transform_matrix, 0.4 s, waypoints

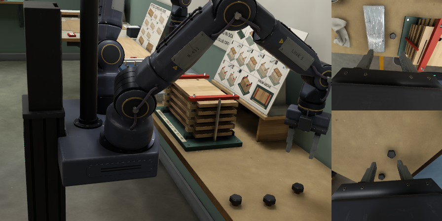R 508 -348 126, -1 1 -100, 68 -74 -1, 52. L 400 391 227, 0 0 -100, 0 -100 0, 66. Base. Camera -210 -1165 606, 33 87 -36, 94 -32 8
right matrix: 0.737 0.676 -0.008 0.508 0.676 -0.737 0.010 -0.348 0.001 -0.012 -1.000 0.126; gripper: 0.052
left matrix: 1.000 0.000 0.000 0.400 0.000 -1.000 0.000 0.391 0.000 0.000 -1.000 0.227; gripper: 0.066
base: 0.000 0.000 0.000

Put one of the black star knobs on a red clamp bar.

right matrix: 0.706 0.708 -0.003 0.514 0.708 -0.706 0.000 -0.366 -0.002 -0.002 -1.000 0.115
left matrix: 1.000 0.000 -0.001 0.400 0.000 -1.000 0.000 0.391 -0.001 0.000 -1.000 0.227
